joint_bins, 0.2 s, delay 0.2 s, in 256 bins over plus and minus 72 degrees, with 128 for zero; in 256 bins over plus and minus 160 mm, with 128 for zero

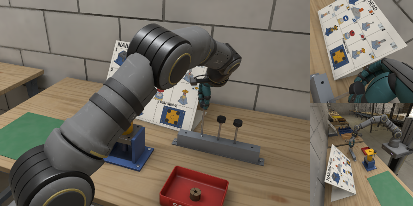R joints 33 45 21 70 18 41 -58, 624 -108 176, 1 0 -100, 89 45 1, 20, tips 13 22 104, 20 55 105, 6 55 105. Torso joints 569. Base. Camera -177 -264 605, 82 33 -47, 38 -92 0

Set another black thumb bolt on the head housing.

126 124 133 124 126 145 119 17 128 128 128 128 128 128 128 128 128 128 128 128 128
